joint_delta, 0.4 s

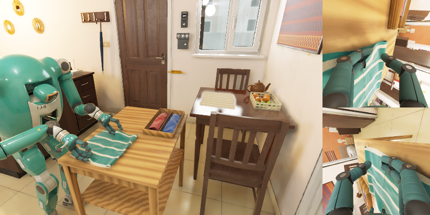R joints 37 39 -55 118 -15 -76 -106, 498 -130 796, 84 0 -54, -54 -1 -84, 21, tips 0 -20 145, 12 19 147, -12 19 147. L joints 17 10 -23 114 -20 -61 -146, 520 132 797, 85 0 -52, 52 0 85, 21, tips 0 19 145, 12 -19 147, -12 -19 147. Torso joints 461. Base. Camera 1076 -694 1356, -29 87 -39, 95 31 -1

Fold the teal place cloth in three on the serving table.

R478503490550500458494499t500500500i500499500m500499500 L458494487554491467487499t500500500i500501500m500501500 B500500500
